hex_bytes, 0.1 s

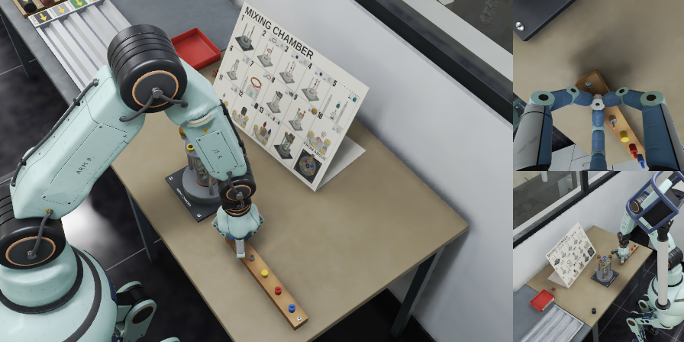R -53 1204 686, 0 100 0, 90 0 -43, 16, tips 0 -17 132, 13 7 132, -13 7 132. Base. Camera 1235, -1 81 59, 100 1 0

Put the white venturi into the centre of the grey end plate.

803803786800800800FE0800800800800800800800800800800800800
